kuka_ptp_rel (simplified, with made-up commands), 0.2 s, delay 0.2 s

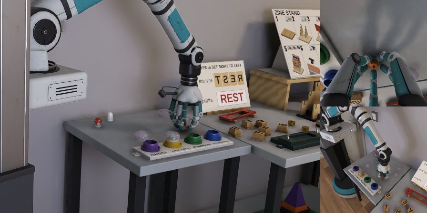R joints 8 56 81 0 43 -14, 674 -84 874, 0 0 -100, 99 11 0, 31, tips 0 -20 147, 24 -8 147, 15 21 147, -15 20 147, -22 -7 147. Torso joints 766. Base. Camera -825 -1129 1427, 76 59 -26, 63 -77 8

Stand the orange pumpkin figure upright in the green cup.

GRIP(10.8)
SET_thumb({thumb_x 0.0, thumb_y -2.1, thumb_z 0.2})
SET_index({index_x -3.0, index_y 1.0, index_z -0.9})
SET_middle({middle_x 1.7, middle_y 2.2, middle_z -0.7})
SET_ring({ring_x -1.7, ring_y 1.3, ring_z -0.7})
SET_little({little_x -1.2, little_y -0.1, little_z 0.2})
